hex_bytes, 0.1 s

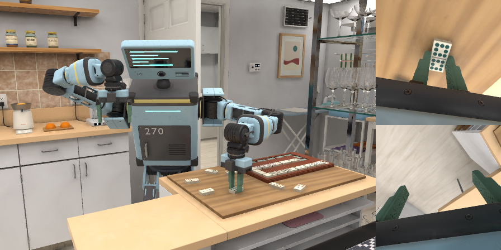R -300 208 1235, 0 100 0, 100 0 -2, 110. L 175 442 1079, 0 100 0, 68 0 -74, 26. Base. Camera 470, 0 18 98, 100 1 0

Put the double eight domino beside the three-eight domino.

80080080080080080000080080278C800800800DDB800800800
